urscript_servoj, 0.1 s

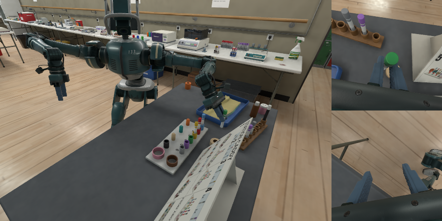R joints 127 57 -117 117 -79 80 -54, 427 -243 913, 18 0 -98, -92 -35 -17, 60. L joints 66 83 -62 99 50 -80 71, 478 584 878, 38 53 -76, 81 -59 -1, 12. Torso joints 256. Base. Camera 1140 371 1333, -83 -8 -55, -10 99 1
servoj([2.2160, 0.9894, -2.0449, 2.0455, -1.3778, 1.3898, -0.9496]) # right
rq_move(116) # right
servoj([1.1496, 1.4458, -1.0901, 1.7271, 0.8664, -1.3972, 1.2362]) # left
rq_move(226) # left
set_torso([0.256])
set_base([0.000, 0.000, 0.0000])

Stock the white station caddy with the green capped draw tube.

servoj([2.2154, 0.9902, -2.0452, 2.0461, -1.3784, 1.3889, -0.9497]) # right
servoj([1.1879, 1.3513, -1.1039, 1.7200, 0.8317, -1.4725, 1.2687]) # left
rq_move(232) # left
